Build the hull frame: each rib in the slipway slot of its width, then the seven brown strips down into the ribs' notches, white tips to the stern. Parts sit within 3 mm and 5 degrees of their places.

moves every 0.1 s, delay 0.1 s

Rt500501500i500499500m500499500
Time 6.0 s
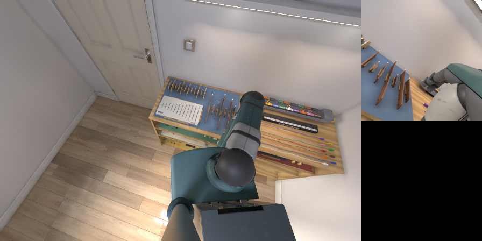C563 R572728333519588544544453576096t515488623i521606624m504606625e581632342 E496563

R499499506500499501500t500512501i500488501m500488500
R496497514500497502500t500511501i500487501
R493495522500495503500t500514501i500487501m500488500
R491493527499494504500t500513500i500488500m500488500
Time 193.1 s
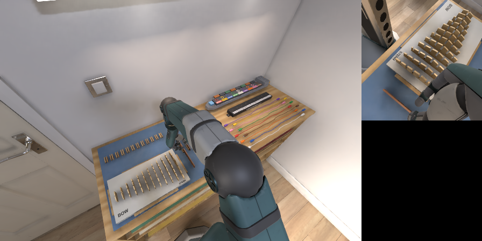C549 R503651342560579514434558452004t515533624i516560626m506544574e525562276 E552549

B533501518
R501500500 B522500512
B512500506
hold
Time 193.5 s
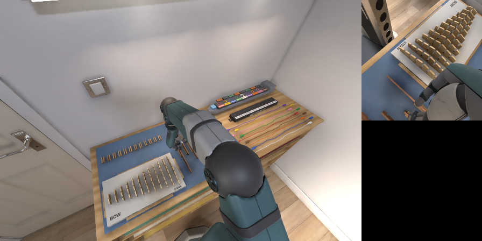C549 R504651342560579514434558452004t515533624i516560626m506544574e524562276 E552549

hold
hold
hold
hold
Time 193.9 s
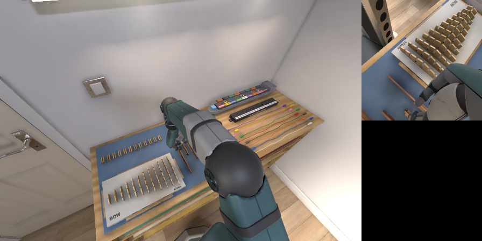C549 R504651342560579514434558452004t515533624i516560626m506544574e525562276 E552549

R498502503
R495505506
R491511512
R487516517500501500500
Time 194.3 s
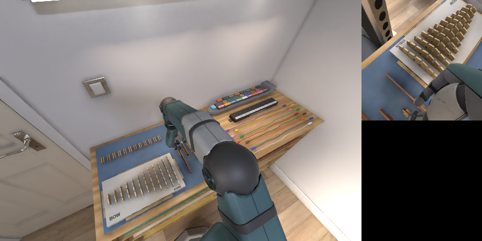C549 R502652344560579514434558452004t515533624i516560626m506544574e524564277 E552549

R487522518
R489525516
R493521509
R497515503
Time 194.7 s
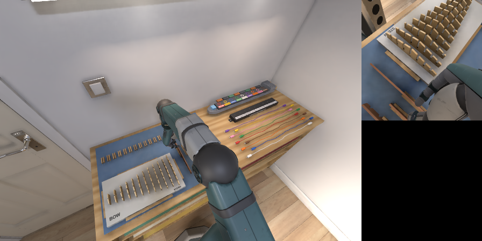C549 R497661351560579513434559453004t515533624i516560626m506544574e520575284 E552549

R500507500
hold
hold
hold
R500500500
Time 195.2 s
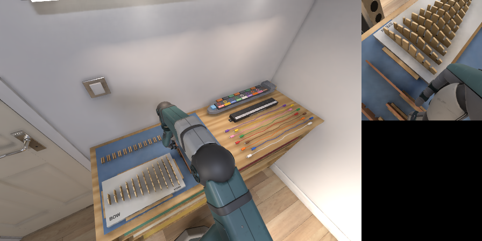C549 R497664351560579514434559453004t515533624i516560626m506544574e520578285 E552549

hold
R500504500
R500509500
R500514500
R500517501500501500500
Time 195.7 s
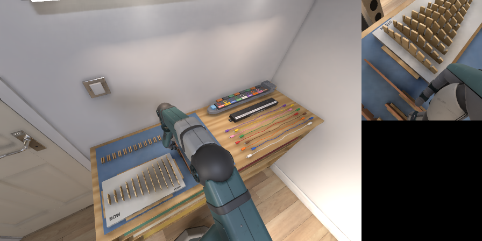C549 R497667351560579514434559453004t515533624i516560626m506544574e519579285 E552549

R500517500
R501515500
R501510500
R500506500t500505500i500494500
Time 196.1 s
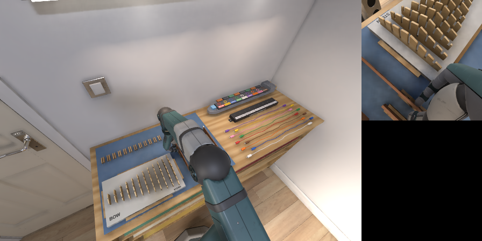C549 R497673351560579513434559453004t515533624i516560626m506544574e519582287 E552549

R500503500
R500502500i500498499
R501502500t500501499i501496498
R501502500t500505498i501492497m500500498
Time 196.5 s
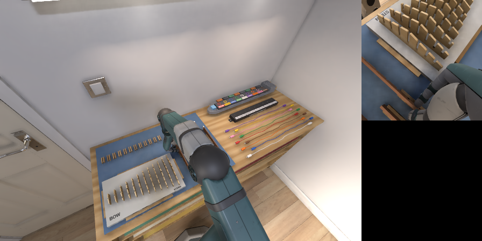C549 R497674352560579513434559453000t515535625i516558626m506544574e519583287 E552549

Rm500500497
Ri501494499m500500497
Rm500500497
Rm500500497
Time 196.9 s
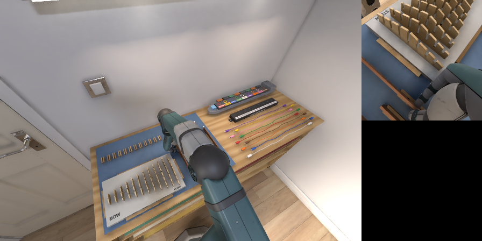C549 R497675351560579513434559453000t515535624i516556626m506544571e519583287 E552549

Rm500500497
R501499500
R501497500t501505499m500500497
R500496500
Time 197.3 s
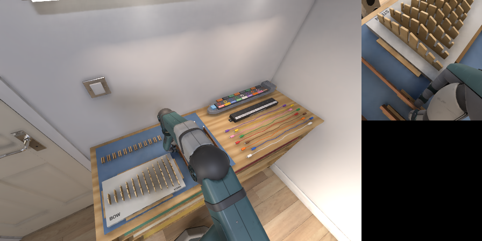C549 R497674351560579513434559453000t515536624i516557626m506544568e519583287 E552549

R500496499
R499496499
R498497498
R497498498
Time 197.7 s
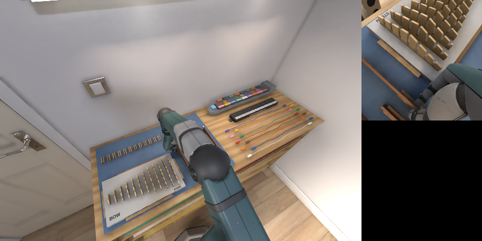C549 R497673351560579513434559453000t516536624i516557626m506544566e519582287 E552549

R497498498
R497498498
R497498498
R498498498t500505499i501494498
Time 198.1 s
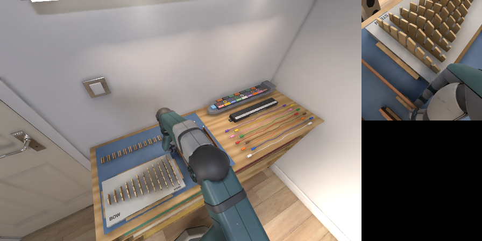C549 R495672350561578513434559453000t516537624i516555626m506544566e518582286 E552549

R498497498
R499492499
R499486499500500500500
R500476500
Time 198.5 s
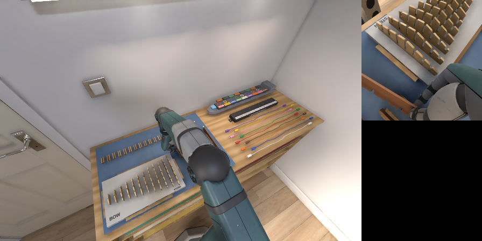C549 R495669350561578514434559453000t515538624i517554625m506544566e518580285 E552549

R500467499
R498457496502504500500
R494454490504509500500
R489467483507516500500
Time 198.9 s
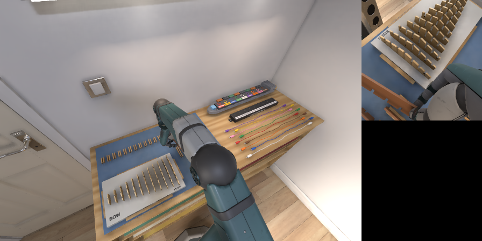C549 R494653348561578512431560459000t515538624i517554625m506544566e519571281 E552549

R486485479509522501500
R484497477510526502500
R484499476511527504500
R485499476511527506500
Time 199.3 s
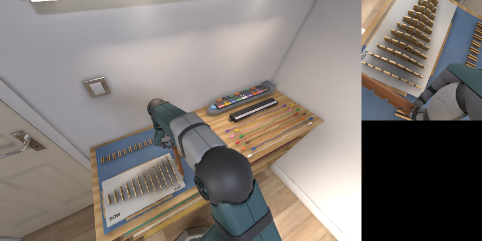C549 R488650340562578503422562488000t515538624i517554625m506544566e520562274 E552549

R486498476511527508500
R486499475511528510500
R486499475511528512500
R486498475510528514500t501504498
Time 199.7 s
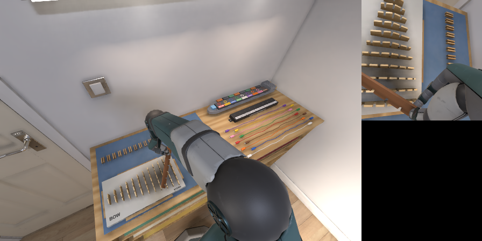C549 R482650328549587493419548534000t515538624i517554625m506544566e524549260 E552549

R486498475510528516500
R486499474509527518500
R486499474508526520500
R486499473506525521500
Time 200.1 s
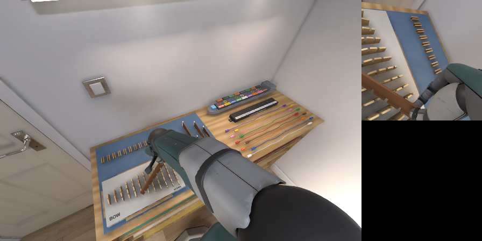C549 R476650319526596490428526564000t515538623i517554625m506544566e528542251 E552549

R487499474504523521500
R488500475502520521500
R489502478501517519500
R490505481500514516500
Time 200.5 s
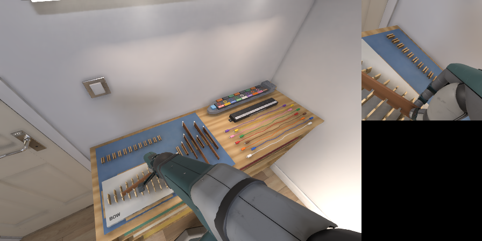C549 R469650308490599492450502586000t516538623i517554625m506544566e533537240 E552549

R492508486499510512500
R495509491499506507500
R497509496499502503500
R499506498
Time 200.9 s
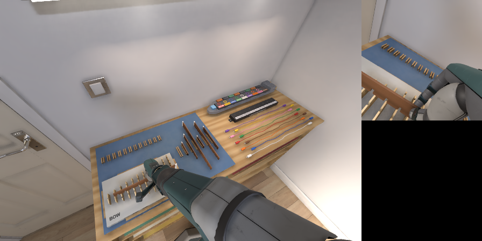C549 R467653304478597492458497591000t516538623i517554625m506544566e532537240 E552549

hold
R500500500500500500500
hold
hold
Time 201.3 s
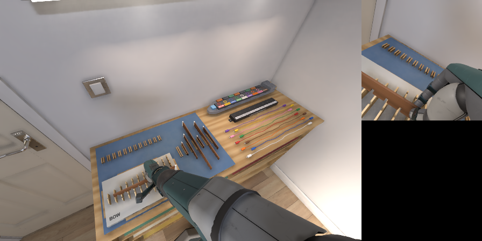C549 R467654304478597492458498591000t516538623i517554625m506544566e532537240 E552549

hold
hold
R500500500
hold
hold
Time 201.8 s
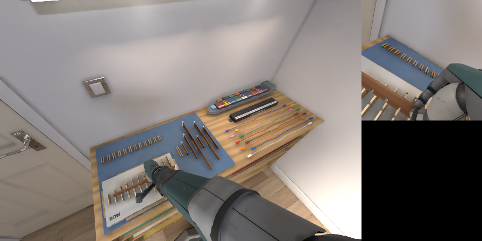C549 R466654304478597492458498591000t516538623i517554625m506544566e532537240 E552549

R500500500500500501500
R501500500501501501500
R501499500501501502500t502504499
R501499501501501502500
R501499501501501502500
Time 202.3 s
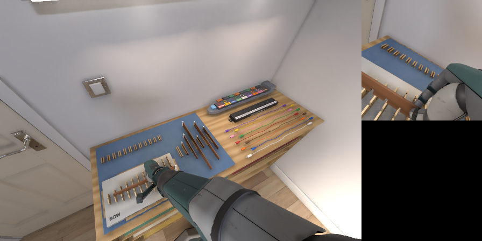C549 R467654304476597494459496591000t516538623i517554625m506544566e532537240 E552549

R501499501501501502500
R501499500502501503500
R501499500501501502500
R501501500501501502500
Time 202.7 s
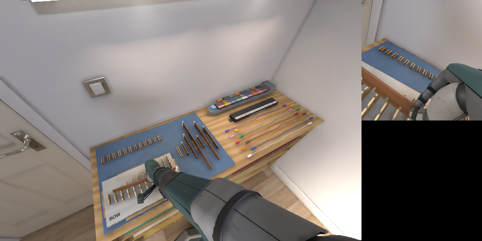C549 R467653304472596496461493592000t516538623i517554625m506544566e532537240 E552549

R500503501
R500506500
R500507500
R501507499
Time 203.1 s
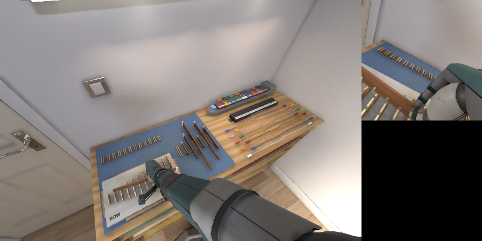C549 R467654305471596497462492592000t516538623i517554625m506544566e531538241 E552549

R501507500
R500507500
R500507500
R500504499
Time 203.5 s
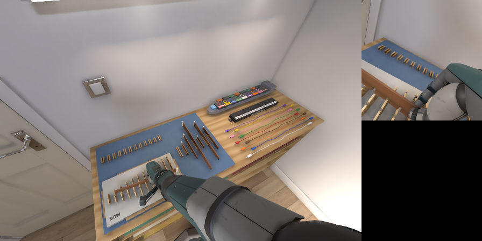C549 R467658304471596497462492592000t516538623i517554625m506544566e530539243 E552549

hold
hold
hold
R500498500
R500496500
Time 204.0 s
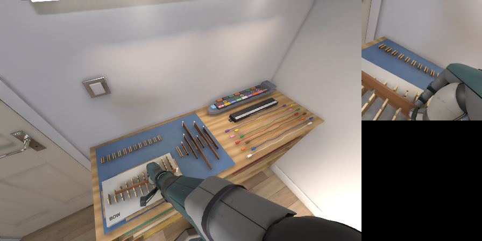C549 R467659304471596497462492592000t516538623i517554625m506544566e529539243 E552549

R500493500
R500492500
R500492500
R500493500
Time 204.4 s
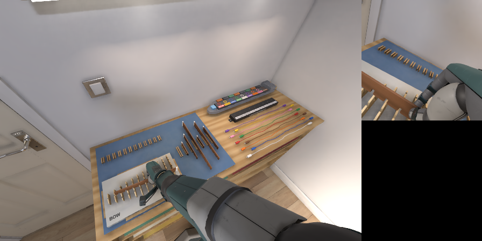C549 R467656304471596497462492592000t516538623i517554625m506544566e530538242 E552549

hold
hold
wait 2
R501499499
R501499499501500501500
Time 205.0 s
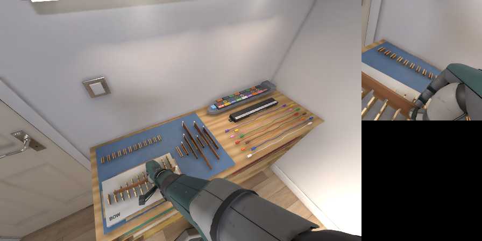C549 R467655304471596497462492592000t516538623i517554625m506544566e531538241 E552549

R500498500502500501500
R500498500503499501500
R500498499503499501500
R501499499502500502500
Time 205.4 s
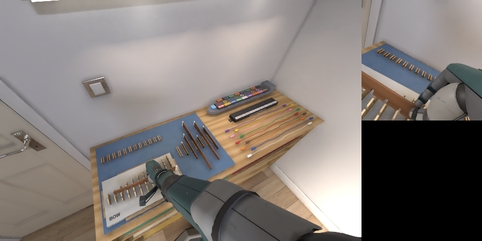C549 R467654304470595499461489591000t516538623i517554625m506544566e532537240 E552549

R500499500502500502500
R500501500
R500503499
R500505499
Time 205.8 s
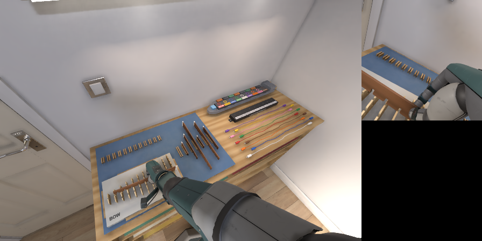C549 R467654304468595501461486591000t516538623i517554625m506544566e531537241 E552549

R500507500
R500508500
R501508500
R501507499
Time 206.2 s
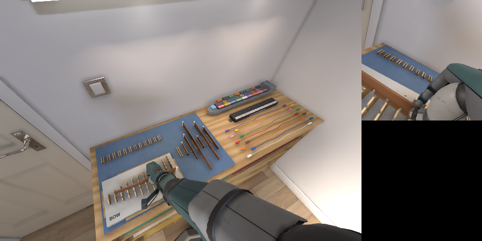C549 R467657304468595501461486591000t516538623i517554625m506544566e530539243 E552549

R500506500
hold
hold
hold
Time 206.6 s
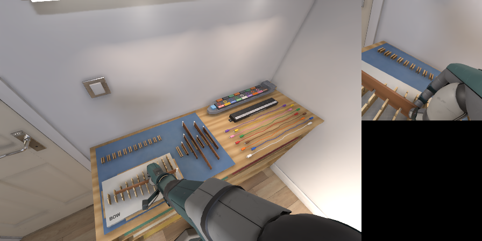C549 R467659304468595501461486591000t516538623i517554625m506544566e529539244 E552549

R501498499
R501496500
R500493500
R500491500
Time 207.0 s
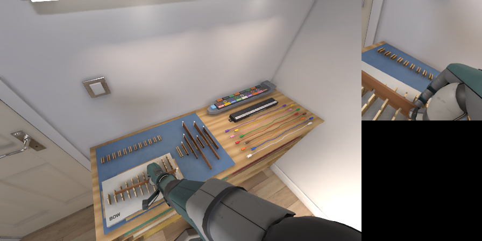C549 R467658304468595501461486591000t516538623i517554625m506544566e529539243 E552549

R500491500
R500493500
R500496500
hold
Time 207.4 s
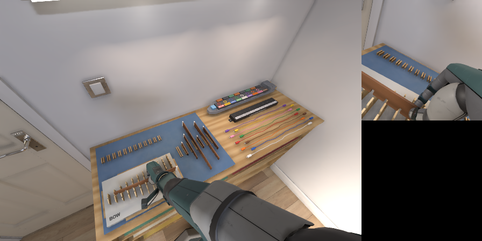C549 R467655304468595501461486591000t516538623i517554625m506544566e531538241 E552549

hold
R500499500501500500500t500504499
R500498500501499500500
R500498499502499501500
R500498499
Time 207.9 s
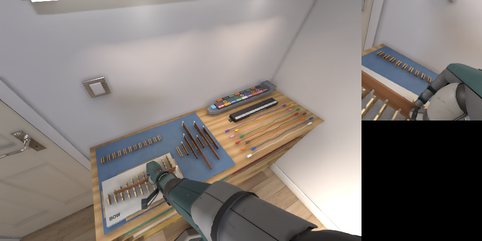C549 R467654304468595503461484591000t516538624i517554625m506544566e531537241 E552549

R500500500
R499501500501499500500
R500505500
R500507499
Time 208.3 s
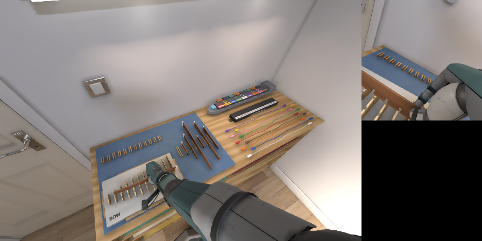C549 R467655304468595504460483590000t516538624i517554625m506544566e531538241 E552549

R500508500
R500508500
R500507500
R501506500
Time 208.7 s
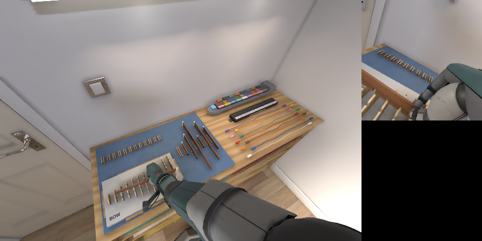C549 R467658304468595504460483590000t516538624i517554625m506544566e529539243 E552549

R501504499
hold
R500500500
hold
R500499500
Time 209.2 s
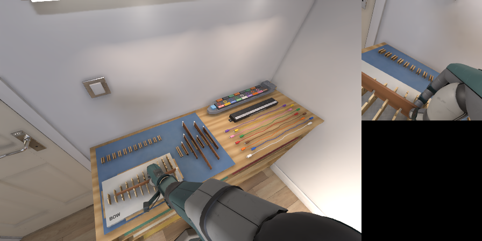C549 R467659304468595504460483590000t516538624i517554625m506544566e528540244 E552549

R500498500
R500495500
R500493500
R500491500
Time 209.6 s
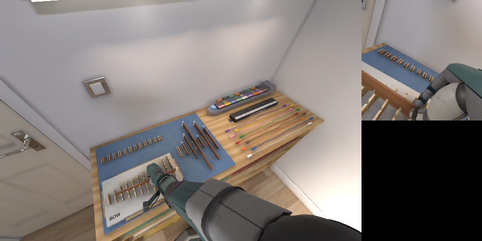C549 R467658304467594504460483590000t516538624i517554625m506544566e529539243 E552549

R500491500
R500492500
hold
hold
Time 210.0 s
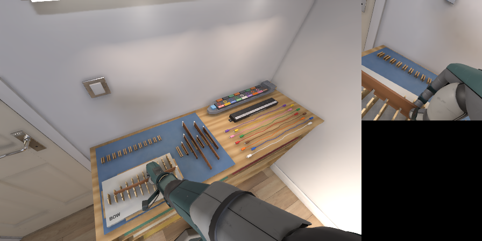C549 R467655304467594504460483590000t516538624i517554625m506544566e531538241 E552549

hold
hold
R500499500499500499500
R499499500
R499498500499500499500
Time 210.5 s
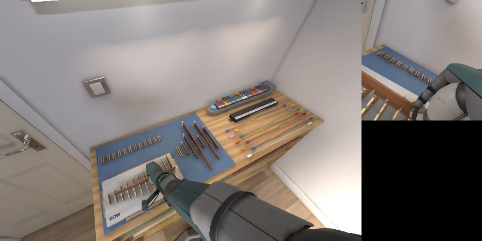C549 R467655304468595503460484590000t516538624i517554625m506544566e531538241 E552549

R499499500498499498500
hold
R499501500499500499500
R500503500
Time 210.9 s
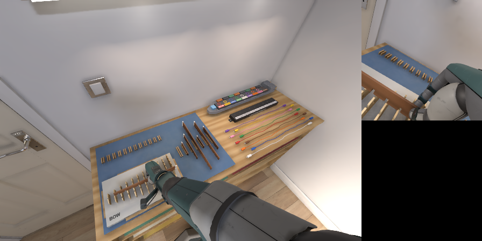C549 R467655304470595501459486590000t516538624i517554625m506544566e531538241 E552549

R500505500
R500507500
R500508499
R500508499
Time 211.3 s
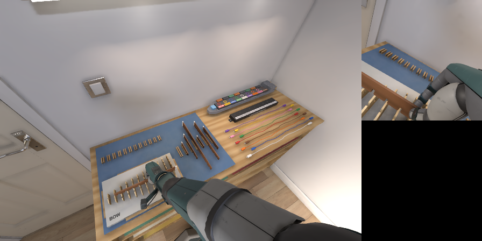C549 R467657304470596501459487590000t516538624i517554625m506544566e529539243 E552549

R500507500
R501506500
R501504500
hold
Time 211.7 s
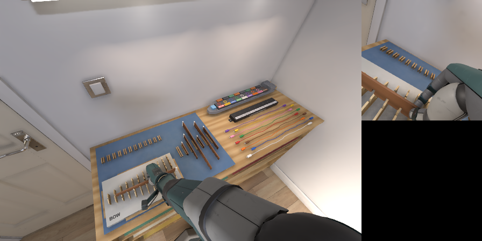C549 R467660304470596501459487590000t516538624i517554625m506544566e528540244 E552549

hold
hold
R500502500500500499500t501505499
R500505500m500500499
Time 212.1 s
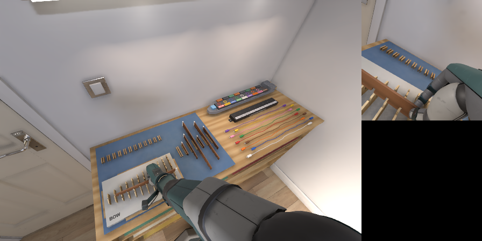C549 R467660304471596501459487590000t516538624i517554625m506544566e528540245 E552549

R499507500t501506498
R499507500500500500500
R499507499i500495499m500501499
R499507499t501505499
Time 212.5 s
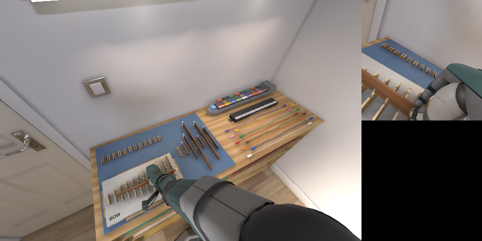C549 R466663304471596500459487590000t516539623i516554625m507544565e526541247 E552549

R499507499
R499507499
R499507499
R499507500500500501500t501506498i501494498
